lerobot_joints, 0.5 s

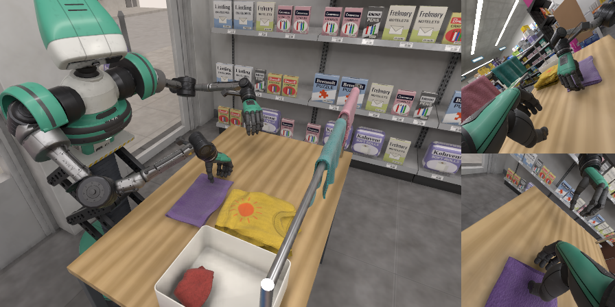R joints 61 7 -54 84 59 -78 -29, 491 117 20, 0 -5 -100, 7 100 -5, 35, tips 15 22 124, 21 72 125, 4 72 125, -13 73 122, -27 75 109. L joints 21 64 1 94 115 -64 -59, 531 335 117, 23 -35 -91, -52 75 -42, 34, tips 14 -23 124, 21 -72 126, 4 -71 126, -13 -72 122, -28 -74 109. Torso joints 172. Base. Camera 932 -590 666, -39 74 -55, 89 46 -2
{"right_j1.pos": 60.9, "right_j2.pos": 6.7, "right_j3.pos": -54.2, "right_j4.pos": 84.1, "right_j5.pos": 59.5, "right_j6.pos": -77.8, "right_j7.pos": -29.3, "right_grip.pos": 37, "right_thumb_x.pos": 14.7, "right_thumb_y.pos": 21.8, "right_thumb_z.pos": 124.3, "right_index_x.pos": 21.0, "right_index_y.pos": 72.1, "right_index_z.pos": 125.1, "right_middle_x.pos": 4.2, "right_middle_y.pos": 72.1, "right_middle_z.pos": 125.3, "right_ring_x.pos": -12.7, "right_ring_y.pos": 72.6, "right_ring_z.pos": 121.8, "right_little_x.pos": -27.5, "right_little_y.pos": 74.6, "right_little_z.pos": 109.3, "left_j1.pos": 20.5, "left_j2.pos": 63.8, "left_j3.pos": 1.3, "left_j4.pos": 94.5, "left_j5.pos": 115.3, "left_j6.pos": -64.2, "left_j7.pos": -59.2, "left_grip.pos": 35, "left_thumb_x.pos": 14.4, "left_thumb_y.pos": -22.6, "left_thumb_z.pos": 124.3, "left_index_x.pos": 21.0, "left_index_y.pos": -71.6, "left_index_z.pos": 125.7, "left_middle_x.pos": 4.3, "left_middle_y.pos": -71.3, "left_middle_z.pos": 125.6, "left_ring_x.pos": -12.7, "left_ring_y.pos": -72.4, "left_ring_z.pos": 121.8, "left_little_x.pos": -27.9, "left_little_y.pos": -73.7, "left_little_z.pos": 109.4, "t1.pos": 172.2, "forward.pos": 0.0, "left.pos": 0.0, "turn_left.pos": 0.0}

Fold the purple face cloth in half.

{"right_j1.pos": 60.3, "right_j2.pos": 7.0, "right_j3.pos": -54.4, "right_j4.pos": 84.6, "right_j5.pos": 58.8, "right_j6.pos": -77.2, "right_j7.pos": -28.6, "right_grip.pos": 38, "right_thumb_x.pos": 14.8, "right_thumb_y.pos": 21.4, "right_thumb_z.pos": 124.4, "right_index_x.pos": 20.9, "right_index_y.pos": 72.2, "right_index_z.pos": 125.1, "right_middle_x.pos": 4.2, "right_middle_y.pos": 72.7, "right_middle_z.pos": 125.2, "right_ring_x.pos": -12.7, "right_ring_y.pos": 70.6, "right_ring_z.pos": 121.8, "right_little_x.pos": -27.5, "right_little_y.pos": 72.6, "right_little_z.pos": 109.3, "left_j1.pos": 20.6, "left_j2.pos": 63.8, "left_j3.pos": 1.3, "left_j4.pos": 94.5, "left_j5.pos": 115.3, "left_j6.pos": -64.2, "left_j7.pos": -59.2, "left_grip.pos": 35, "left_thumb_x.pos": 14.5, "left_thumb_y.pos": -22.4, "left_thumb_z.pos": 124.3, "left_index_x.pos": 20.9, "left_index_y.pos": -71.6, "left_index_z.pos": 125.7, "left_middle_x.pos": 4.4, "left_middle_y.pos": -71.4, "left_middle_z.pos": 125.5, "left_ring_x.pos": -12.7, "left_ring_y.pos": -72.5, "left_ring_z.pos": 121.8, "left_little_x.pos": -27.9, "left_little_y.pos": -73.1, "left_little_z.pos": 109.4, "t1.pos": 172.1, "forward.pos": 0.0, "left.pos": 0.0, "turn_left.pos": 0.0}
